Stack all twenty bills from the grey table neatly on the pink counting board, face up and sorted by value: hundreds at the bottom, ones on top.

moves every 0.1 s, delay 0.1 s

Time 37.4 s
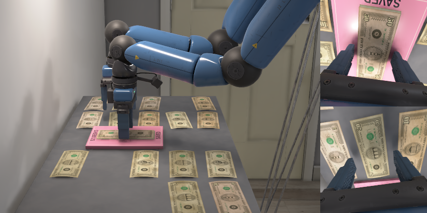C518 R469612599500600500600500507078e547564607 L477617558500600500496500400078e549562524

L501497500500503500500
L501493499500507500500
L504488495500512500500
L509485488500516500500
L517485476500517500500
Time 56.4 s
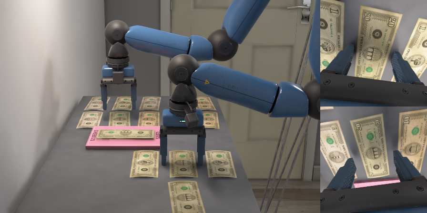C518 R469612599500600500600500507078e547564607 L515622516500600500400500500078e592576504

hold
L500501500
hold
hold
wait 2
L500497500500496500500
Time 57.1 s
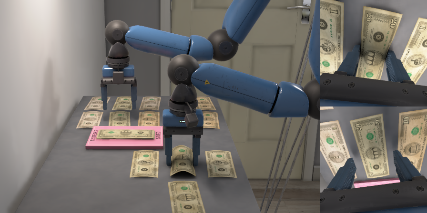C518 R469612599500600500600500507078e547564607 L515622516500600500400500501054e592576504

L500491500500491500500
L498483501500487500500
L497477503500483500500
L495478507500481500500
L491482510500481500500
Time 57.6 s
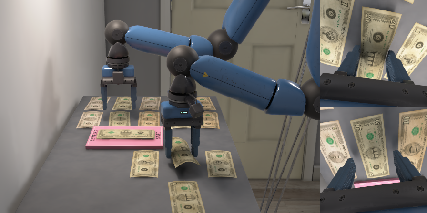C518 R469612599500600500600500507078e547564607 L514614517500600500403500477054e589576504

L486488515500481500500
L482493521500481500500
L478495526500481500500
L475495529500481500500
L472496531500481500500
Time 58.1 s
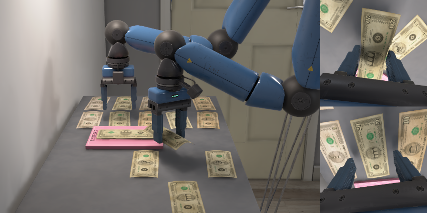C518 R469612599500600500600500507078e547564607 L505609527500600500416500446054e579575507

L471497532501481500500
L471498532501481500500
L472500532500481501500
L474502531500481501500
L475503528501481500500
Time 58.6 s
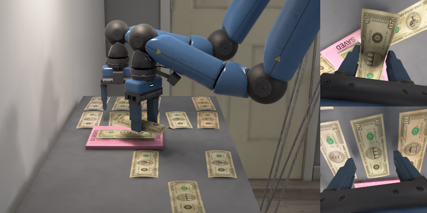C518 R469612599500600500600500507078e547564607 L488608546500600499444499417054e558568518

L479503523501481500500
L483503519500481501500
L488503514500481501500
L492502509501482500500
L496501505501485500500
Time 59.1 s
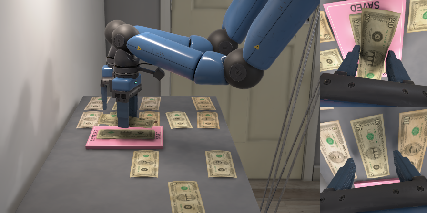C518 R469612599500600500600500507078e547564607 L478610556500600499474499403054e550563523

L498500502500488501500
hold
L500500500500498500500
hold
hold
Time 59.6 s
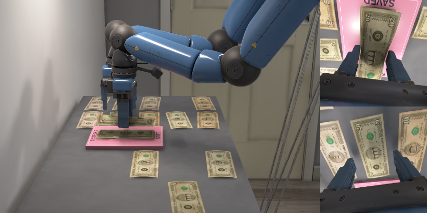C518 R469612599500600500600500507078e547564607 L477610558500600500492500400054e549562524

R500509500 L501505500500499500500
R501518500 L501511500500498500500
R501520500 L501514499500498500500
R501518499 L500512499
R501511499 L500507500
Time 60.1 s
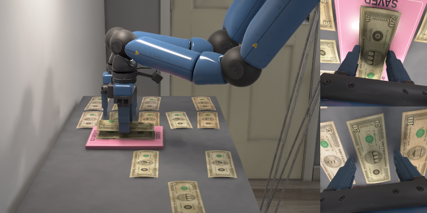C518 R469618599500600500600500507078e548564607 L477614558500600500495500400054e549562524

R500504500500500500476 L500502500500500500524
R500501500 L500500500
R500501500
L500500500
hold
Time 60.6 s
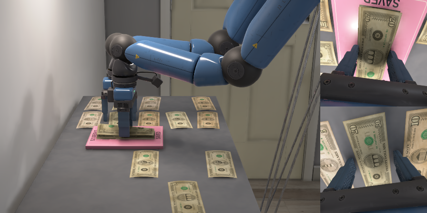C518 R469621599500600500600500507078e548564607 L477616558500600500495500400067e549562524

R500501500500500500500
hold
hold
hold
hold
R501497500500496500500 L500497500500503500500
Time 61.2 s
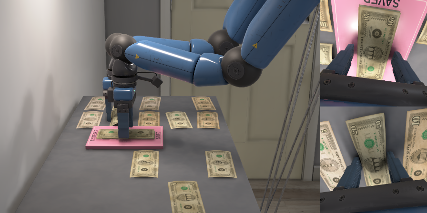C518 R468621599500600500600500507054e548564607 L477616558500600500495500400078e549562524

R501491500500492500500 L501494499500508500500
R501483499500487500500 L503489493500513500500
R501478497500483500500 L507486485500517500500
R501477494500482500500 L513486472500518500500
R502479490500482500500 L517487461500518500500
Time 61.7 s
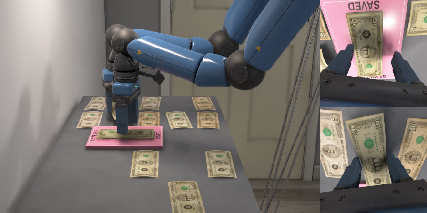C518 R469614598500600500596500529054e548564607 L479611553500600500473500404078e551564522

R503485484500482500500 L519490455500519500500
R504490479500481500500 L520494453500519500500
R505494475500481500500 L520497453500518500500
R505497472500482500500 L520499454499518499500
R506499470500482500500 L520501453499519499500
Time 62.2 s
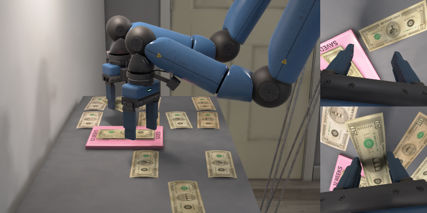C518 R471607587499600500579500561054e548564603 L490607528499600501441500419078e564571511

R506500468500482500500 L520502453499519500500
R506501468500482500500 L520503453499518500500
R506501468500482500500 L520504453500518500500
R506502470500482500500 L520505454500519500500
R506503473499482500500 L520506454499519500500
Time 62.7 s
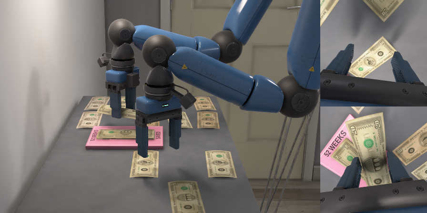C518 R475608569499600500552500585054e549563596 L502609502500600501416500446078e576574504

R505503477499482500500 L520506453499519500500
R503503481500482500500 L520506454499519500500
R502503486500481500500 L518505457499519500500
R502502491500482500500 L515504463499518500500
R501501495500485500500 L510502475499515500500
